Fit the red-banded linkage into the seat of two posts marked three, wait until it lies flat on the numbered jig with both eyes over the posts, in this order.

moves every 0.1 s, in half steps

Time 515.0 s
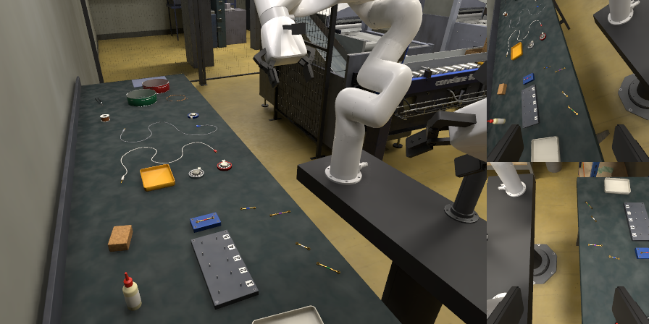C530 R530564456523577441407500464089e615532525 L568562357461569560590542510089e692529358

R500500500500500500497
R493506492498506501500
R482518477496516501493
R471532460494528502500
R461540447493538503493
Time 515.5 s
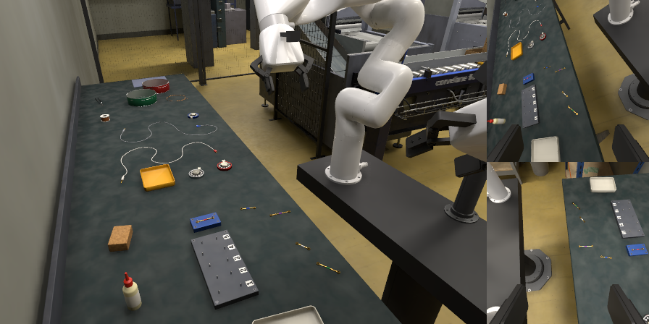C530 R526568450514575436403499477079e617532525 L568562357461569560590542510089e692529358

R451550438491548506500
R443558428490554506493
R440560427488558507500
R440562425488560507494
R440564425488560507500
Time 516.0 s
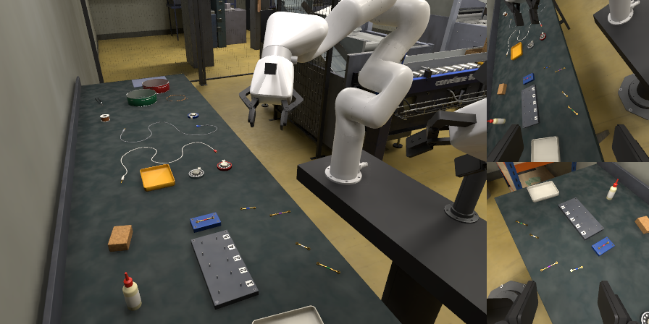C530 R511583431479569431403495525063e618531520 L568562357461570560590542510089e692529358

R440562427488558507493
R444558432489556509500
R449552437490552508500
R454546445491546506495e378466448
R467536466495536504500e373480474
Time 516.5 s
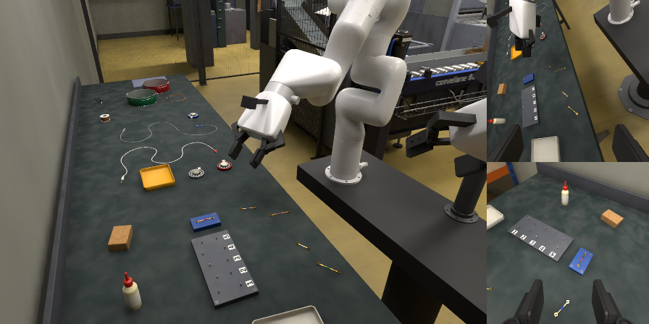C530 R498595417450562440421496561052e597522509 L568562357461570560590542510089e692529358

R478532479497526503500e390492488
R482522483497518503500e427498484
R483520479497514503500e457500468
R486516482497514503500e475500460
R484512483497514503500e484500455
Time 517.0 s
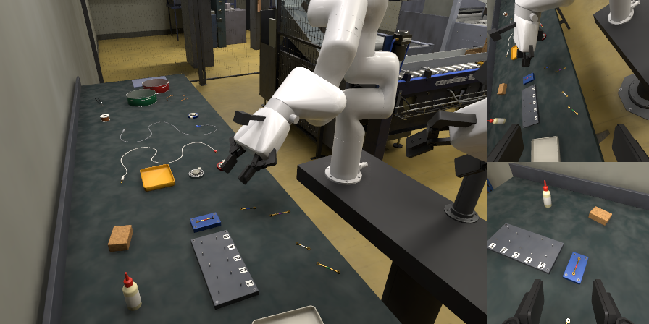C530 R493602411438560449434496575052e580521502 L568562357461569560590542510089e692529358

R485516484497514503500
R477522481497518503500
R466536475494528502500
R456544470493536503500
R459544478493534505500
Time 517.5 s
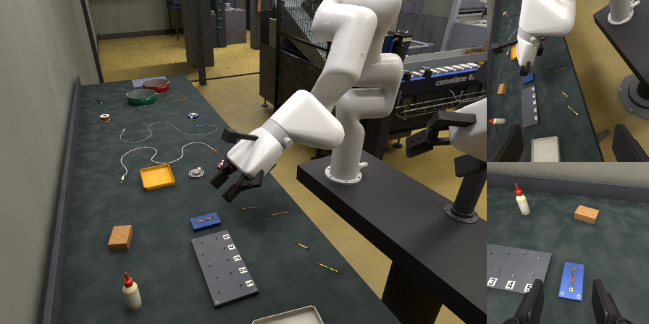C530 R484610405427557462453498588052e580524480 L568562357461570560590542510089e692529358

R465534484495526504500
R475526493496518501500
R485516495496512501500
R493510499
hold
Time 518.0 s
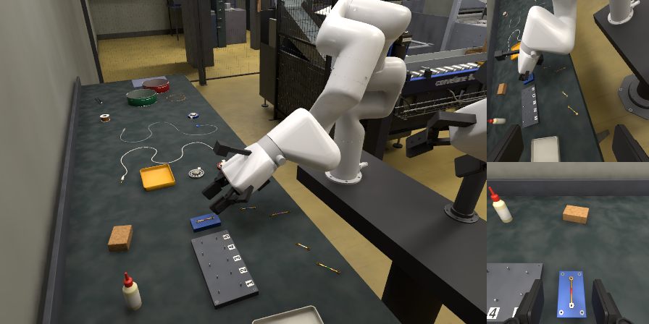C530 R480615403422554469464500593052e580529465 L568562357461570560590542510089e692529358

R498502501
R502500499500502500500
R500500500
hold
hold
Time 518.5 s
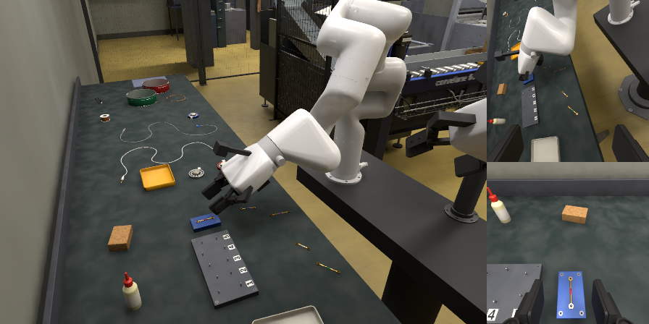C530 R480615403422554470465500594052e580530465 L568562357461569560590542510089e692529358

hold
R493510499500500500487
R483518496500500500470
R477526496
R476526494500498500474
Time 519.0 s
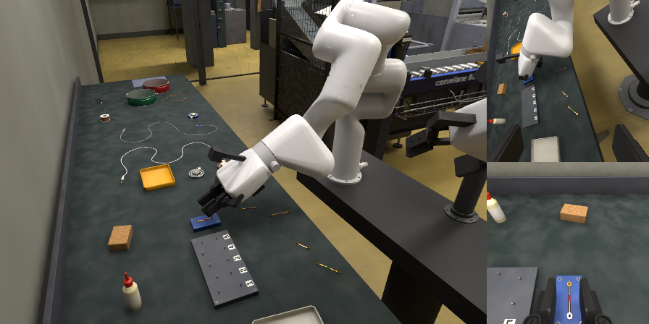C530 R476619403421554470465500594018e578532462 L568562357461569560590542510089e692529358

R484528498
R491524499
R499518498
R498512501
R498506501
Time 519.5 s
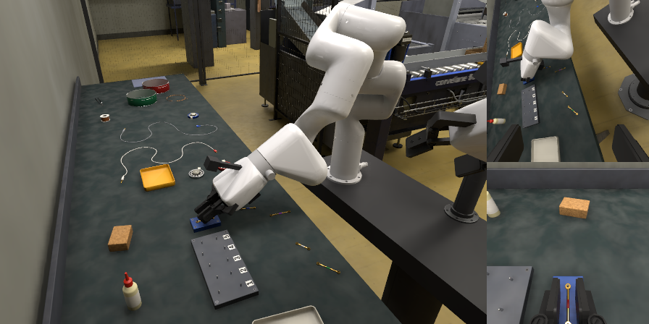C530 R474623403422554470464500593016e575534459 L568562357461569560590542510089e692529358

hold
hold
R500502500500500500483
hold
hold
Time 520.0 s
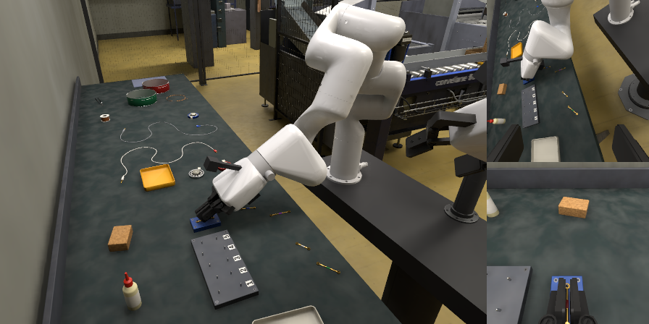C530 R474624402422554470464500593002e575534458 L568562357461569560590542510089e692529358

hold
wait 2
R500496500
R500492500
R500484500
R500480500
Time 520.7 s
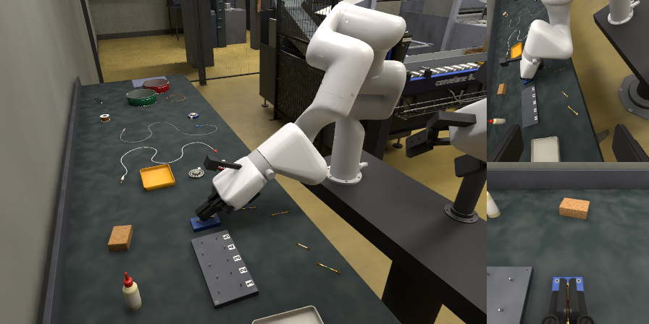C530 R474622402422555470464500593002e575534459 L568562357461569560590542510089e692529358

R500480500
R500484500
R500490500
hold
hold
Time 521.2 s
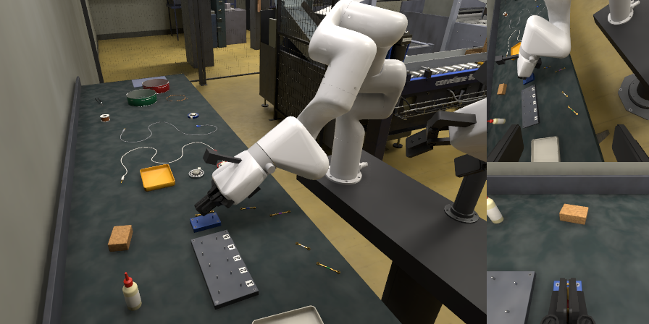C530 R474619403422554470464500593002e577532461 L568562357461569560590542510089e692529358

hold
hold
R506498483
R512498461
R520498436
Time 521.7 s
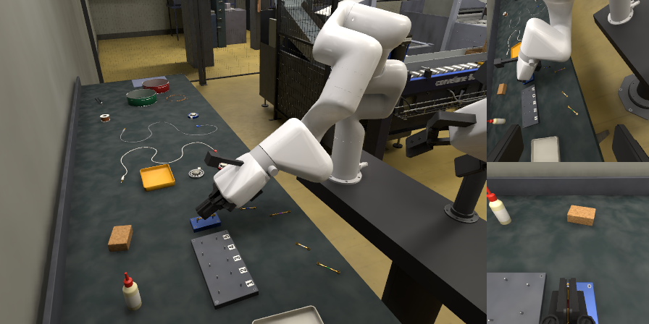C530 R475619399422554469464501593002e578533459 L568562357461569560590542510089e692529358

R521502429
R522498422
R524496419e551554439
R524498421
R527504427
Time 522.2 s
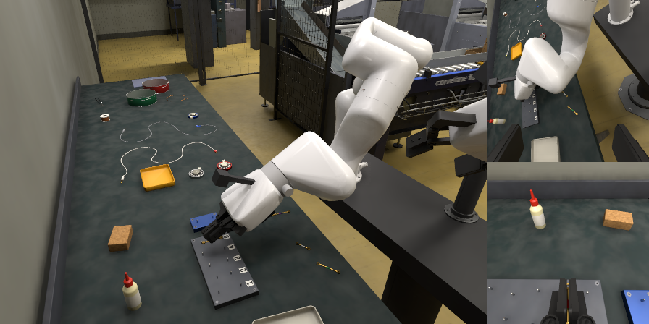C530 R482618377422554469463501593002e587544446 L568562357461570560590542510089e691529358

R520512447
R511508459
R508508473
R505508485
R501506493
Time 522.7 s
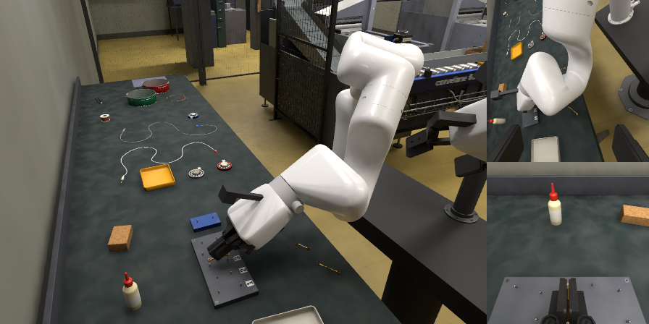C530 R484620369422554470464500593002e581549442 L568562357461569560590542510089e692529358

hold
R500502500
hold
hold
R500504500500498500500
R500506500
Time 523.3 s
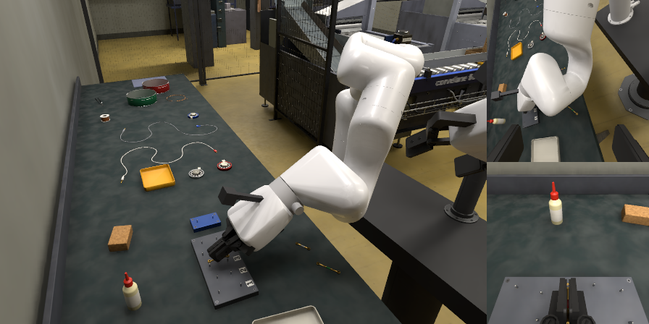C530 R484620369422554470464500593002e582549441 L568562357461569560590542510089e692529358

R500508500
R502506499
R502508499
R500506500
R500508500
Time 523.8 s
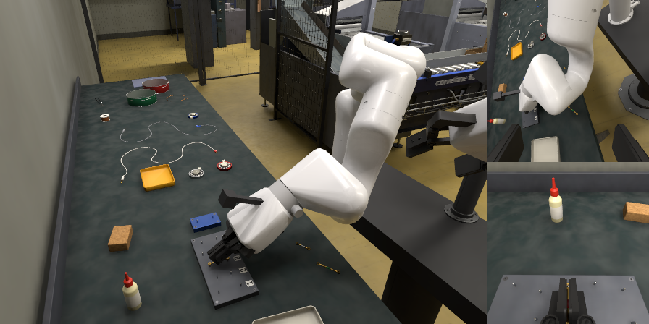C530 R484622369422554469464500593002e582550441 L568562357461569560590542510089e692529358

R502508499
R502506499
hold
R500504500
hold
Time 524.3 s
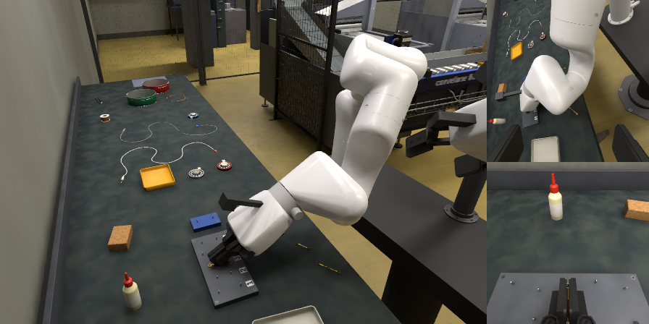C530 R484624369422554469464500593002e583551440 L568562357461569560590542510089e692529358

hold
R502500499500500500510
hold
hold
hold
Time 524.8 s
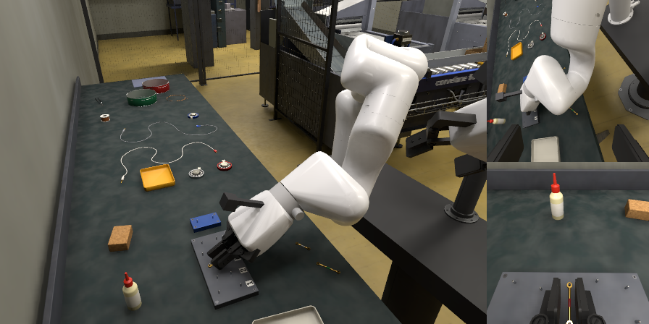C530 R485624369422554469463500593016e583551440 L568562357461569560590542510089e692529358

hold
R498492501
R499478503500500500519
R506460509
R516450519500500500540
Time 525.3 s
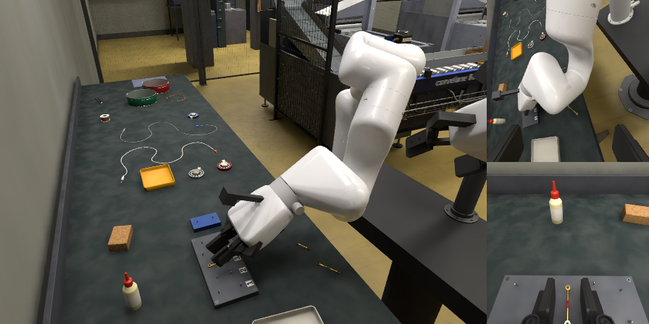C530 R485620370422554469463500593033e582548442 L568562357461569560590542510089e692529358

R536448537500500500540e524452542
R551452551500500500540e537444554
R553460556500500500526e532448558
R543468554
R535478540
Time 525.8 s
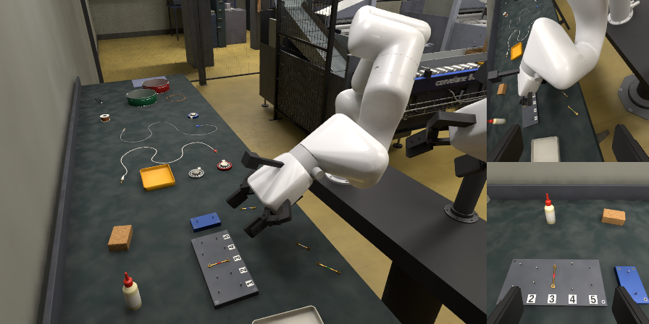C530 R496608381422554469463500593089e589535456 L568562357461569560590542510089e692529357

R525484524
R510492513
hold
hold
R500500500
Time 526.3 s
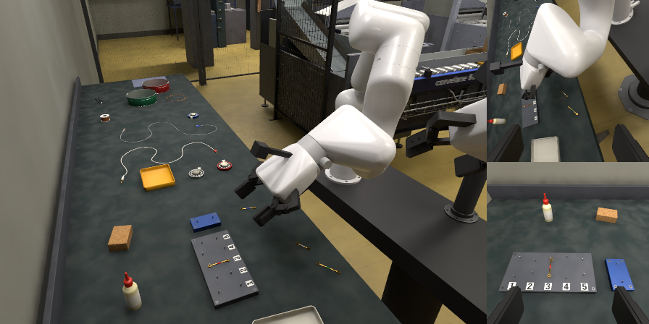C530 R499606385422554469463500593089e589532460 L568562357461569560590542510089e692529358

hold
hold
hold
hold
hold
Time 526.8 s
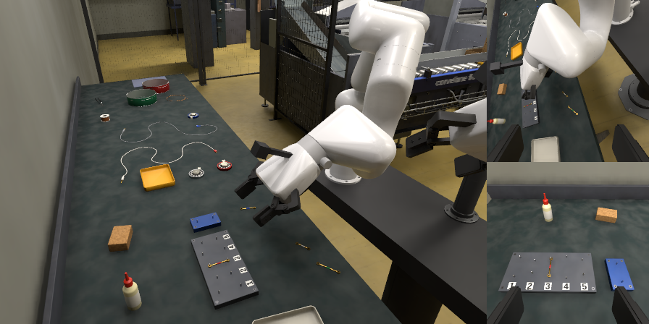C530 R499606385422554469463500593089e589532460 L568562357461569560590542510089e692529358

hold
hold
hold
hold
hold
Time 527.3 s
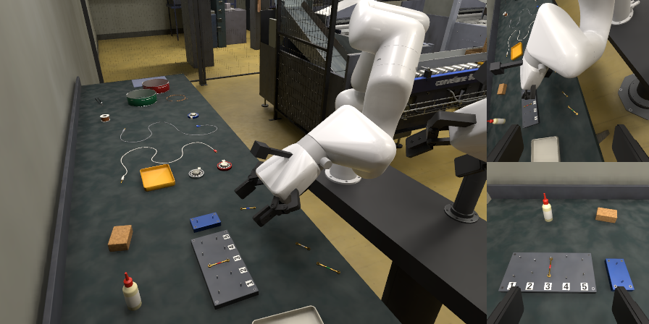C530 R499606385422554469463500593089e589532460 L568562357461569560590542510089e692529358

hold
hold
hold
hold
hold
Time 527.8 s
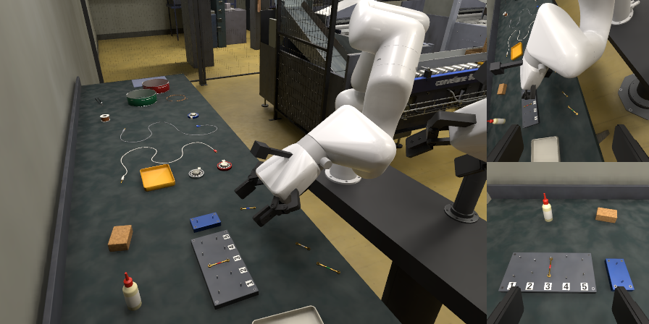C530 R499606385422554469463500593089e589532460 L568562357461569560590542510089e692529358

done
